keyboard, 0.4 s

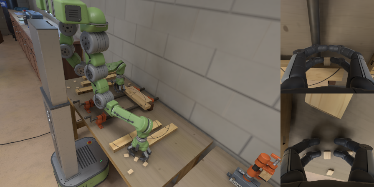R 91 805 602, 0 100 0, 90 0 -43, 32, tips 18 -24 131, 18 24 130, -18 24 130, -18 -24 131. L -102 743 1211, 0 100 0, -64 0 77, 0, tips 18 8 130, 18 -5 130, -18 -16 131, -18 16 131. Base. Camera 807, 7 52 85, 99 -13 0

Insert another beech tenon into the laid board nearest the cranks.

R> x1 L> d4 r2 w3
